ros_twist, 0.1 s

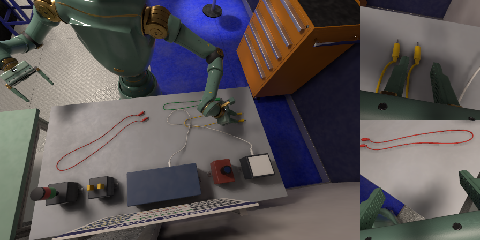R 429 -245 172, 41 71 -57, 87 -50 0, 110. L 331 682 56, -16 80 -58, 98 20 1, 33. Base. Camera 731 427 840, -39 -3 -92, -17 98 4

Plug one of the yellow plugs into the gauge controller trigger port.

right_twist: {linear: {x: 0.000, y: 0.000, z: 0.000}, angular: {x: 0.00, y: 0.00, z: 0.00}}
right_gripper: {position: 0.110}
left_twist: {linear: {x: -0.028, y: 0.105, z: -0.066}, angular: {x: 0.00, y: 0.00, z: 0.00}}
left_gripper: {position: 0.033}
cmd_vel: {linear: {x: 0.000, y: 0.000}, angular: {z: 0.00}}
